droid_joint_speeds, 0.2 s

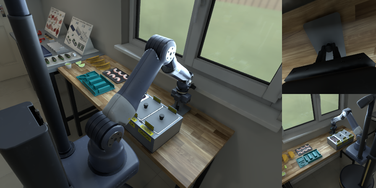R joints -3 54 71 -1 56 3, 595 24 886, 0 -1 -100, 0 -100 1, 22. Torso joints 531. Base. Camera -154 -382 1565, 58 57 -59, 73 -68 6

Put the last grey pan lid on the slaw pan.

[0.00, -0.10, 0.05, 0.00, 0.05, 0.00, 1.00, 0.000, 0.000, 0.000, 0.00]
